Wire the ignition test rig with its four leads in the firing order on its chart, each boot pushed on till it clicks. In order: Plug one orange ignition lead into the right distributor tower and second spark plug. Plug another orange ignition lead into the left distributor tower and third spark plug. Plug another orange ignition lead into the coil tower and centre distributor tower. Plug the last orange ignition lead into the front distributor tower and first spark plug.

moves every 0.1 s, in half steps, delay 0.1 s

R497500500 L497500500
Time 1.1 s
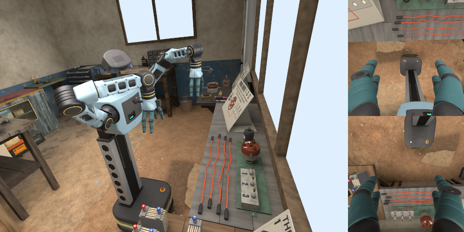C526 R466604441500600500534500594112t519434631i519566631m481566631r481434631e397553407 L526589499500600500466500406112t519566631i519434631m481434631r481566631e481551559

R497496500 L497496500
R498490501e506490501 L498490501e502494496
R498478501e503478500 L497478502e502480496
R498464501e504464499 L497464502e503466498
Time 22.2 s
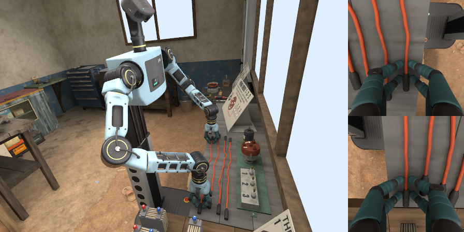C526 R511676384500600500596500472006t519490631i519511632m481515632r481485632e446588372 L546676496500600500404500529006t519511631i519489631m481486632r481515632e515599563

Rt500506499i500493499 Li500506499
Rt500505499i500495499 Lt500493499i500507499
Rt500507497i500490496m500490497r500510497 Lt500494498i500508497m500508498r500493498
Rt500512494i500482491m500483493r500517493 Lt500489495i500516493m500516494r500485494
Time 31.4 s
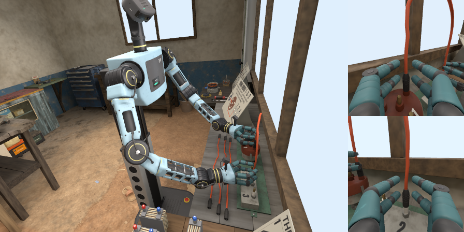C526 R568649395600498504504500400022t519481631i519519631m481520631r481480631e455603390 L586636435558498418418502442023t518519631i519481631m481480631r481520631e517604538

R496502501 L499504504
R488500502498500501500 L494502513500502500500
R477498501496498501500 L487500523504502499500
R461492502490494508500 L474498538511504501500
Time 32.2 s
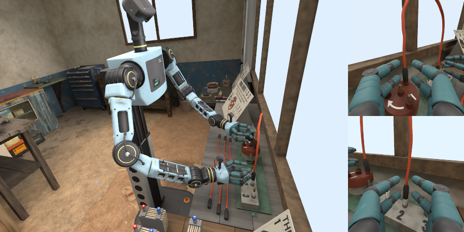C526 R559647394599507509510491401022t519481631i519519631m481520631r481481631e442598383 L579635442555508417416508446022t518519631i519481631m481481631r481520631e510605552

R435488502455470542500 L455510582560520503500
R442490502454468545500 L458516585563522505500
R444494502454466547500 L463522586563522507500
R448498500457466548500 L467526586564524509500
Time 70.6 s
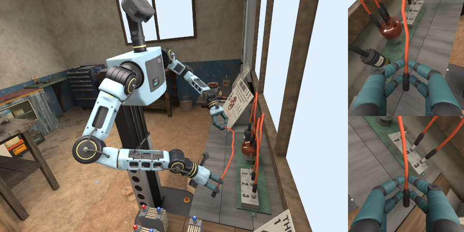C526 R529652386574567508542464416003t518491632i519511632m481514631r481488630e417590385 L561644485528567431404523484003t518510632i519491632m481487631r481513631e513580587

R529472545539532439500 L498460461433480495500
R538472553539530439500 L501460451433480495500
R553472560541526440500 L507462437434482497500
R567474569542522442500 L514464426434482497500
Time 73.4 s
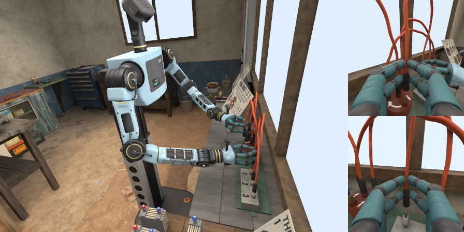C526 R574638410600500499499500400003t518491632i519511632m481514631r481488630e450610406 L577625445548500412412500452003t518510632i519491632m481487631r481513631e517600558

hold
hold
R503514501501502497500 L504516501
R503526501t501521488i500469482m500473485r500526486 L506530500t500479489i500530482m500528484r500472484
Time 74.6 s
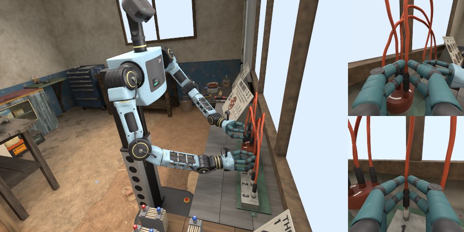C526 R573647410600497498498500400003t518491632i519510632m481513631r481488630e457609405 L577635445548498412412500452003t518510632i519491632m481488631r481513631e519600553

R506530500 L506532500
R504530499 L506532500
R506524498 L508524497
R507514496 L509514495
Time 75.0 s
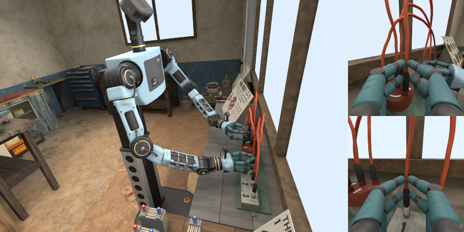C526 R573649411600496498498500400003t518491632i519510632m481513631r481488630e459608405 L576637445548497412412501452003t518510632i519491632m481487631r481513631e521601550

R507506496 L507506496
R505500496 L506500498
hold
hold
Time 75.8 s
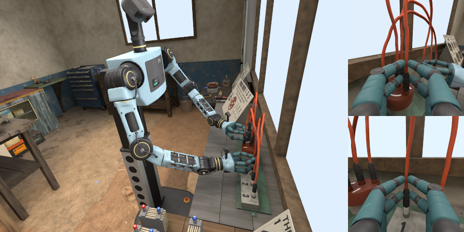C526 R574649410600498498499501400003t518491632i519510632m481513631r481488630e457609405 L577637445548499413413500452003t518510632i519491632m481488631r481513631e519601553

hold
hold
B500500500
hold
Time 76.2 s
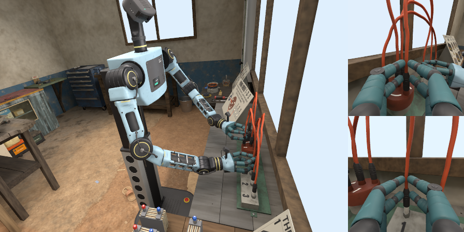C526 R573649411600498498498500400003t518491632i519510632m481513631r481488630e456609404 L577637445549499413413500451003t518510632i519491632m481488631r481513631e519601553

hold
hold
hold
Rt501517490i500474484m500477487r500522488 Lt500484491i500525485m500524487r500476487
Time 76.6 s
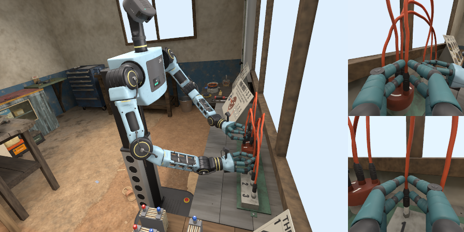C526 R573649411600498499499500400003t518491632i519510632m481513631r481488630e456609404 L577637445549499413413500451003t518510632i519491632m481488631r481513631e519601552

Rt500496498i500498496m500498497r500501498 Lt500504498i500501497m500502497r500498497
Rt500474500i500525500m500522501r500476502 Lt500525500i500474500m500477500r500522500
Rt500468500i500533500m500530501r500470501 Lt500528501i500466500m500470500r500529500
Rt500470499i500534499m500531500r500469500 Lt500529500i500465500m500468500r500531500
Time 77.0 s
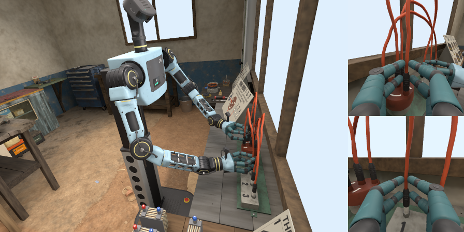C526 R573649410600498498498500400024t518478632i519519631m481521631r481479631e456609404 L577637445549499413413500451024t518523631i519482631m481480631r481521631e519601552

R503502501t500485499i500519499m500517499r500483499 Lt500515499i500481499m500482500r500517500
Ri500507499r500493499 Lm500493499
Rr500499500 Lt500501500i500499500m500499500r500501500
hold
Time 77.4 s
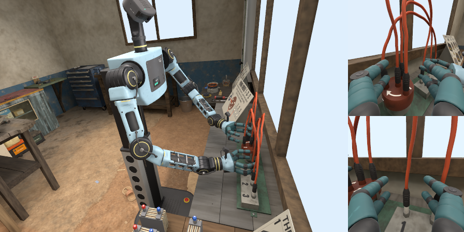C526 R573649411600498498498500400071t518457631i519543631m481542631r481457631e456609404 L577637445549499413413500451070t518543631i519457631m481456631r481544631e519601552

Rm500502500
R503502501 L503502503
R501502502 L502502508
R492500502m500503500 L499500515
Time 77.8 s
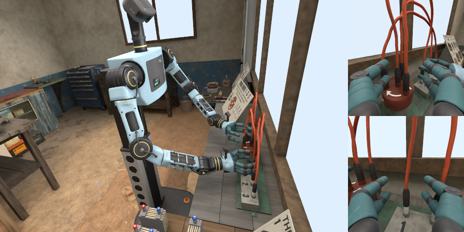C526 R573649411600498498498500400071t518456631i519543631m481542631r481457631e456609404 L577636445549499413413500451070t518543631i519457631m481457631r481543631e519601553

R480496502 L493496525
R461490502 L482490542
R440482503m500501500 L472482557
R420472505m500499500 L461472576
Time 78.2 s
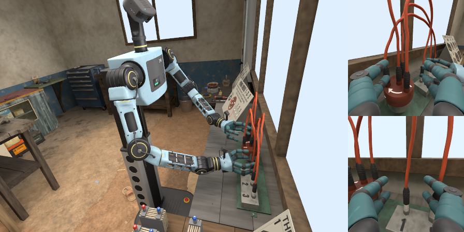C526 R569648410600498498498500400071t518456631i519543631m481544631r481457631e450609403 L575635449549499413413500451070t518543631i519457631m481457631r481543631e516600559

R403462504 L453464589
R399458506 L452460591
R403456504 L455458588
R421462503 L465464572
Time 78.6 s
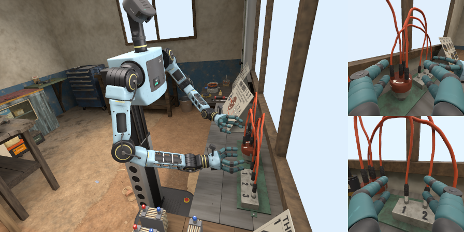C526 R554642411600499498498500400071t518456631i519543631m481544631r481457631e432606401 L568630463549499413413500451070t518543631i519457631m481457631r481543631e510595573

R442472502 L474472555
R465482503 L484484535
R482492504 L494492519
hold
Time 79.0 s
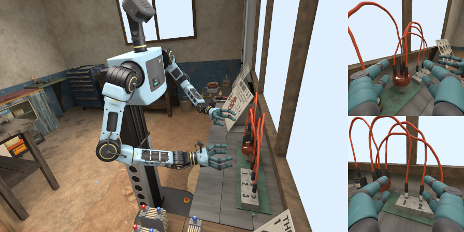C526 R544637411600498498498501400071t518456631i519543631m481543631r481457631e424603401 L563625471549499413413500451070t518543631i519457631m481457631r481543631e507590580

hold
hold
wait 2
R502502499
R501502497 L502504499
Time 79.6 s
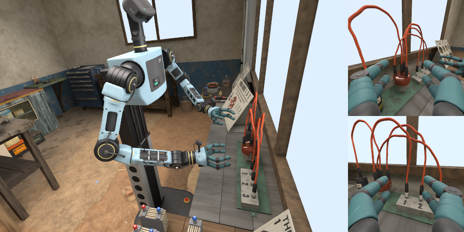C526 R544637411600498498498501400071t518456631i519543631m481543631r481457631e424603400 L563624472549499413413500451070t518543631i519457631m481457631r481543631e507590581

hold
hold
hold
hold
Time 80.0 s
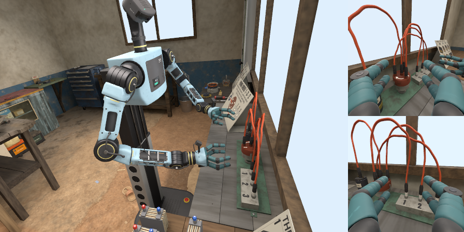C526 R544637411600498498498500400071t518456631i519543631m481543631r481457631e424603400 L562624471549499413413500451070t518543631i519457631m481457631r481543631e507590581

hold
hold
hold
hold
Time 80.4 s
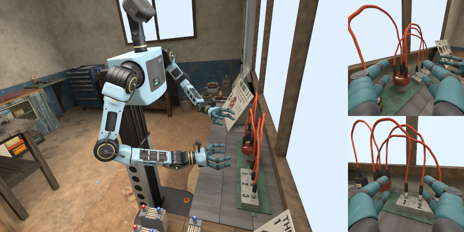C526 R544637411600498498498500400071t518456631i519543631m481543631r481457631e424603400 L562624471549499413413500451070t518543631i519457631m481457631r481543631e507590581

hold
hold
hold
hold
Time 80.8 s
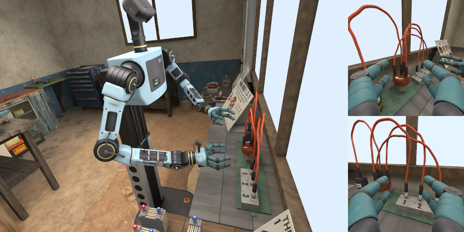C526 R544637411600498498498501400071t518456631i519543631m481543631r481457631e424603400 L562624471549499413413500451070t518543631i519457631m481457631r481543631e507590581

done
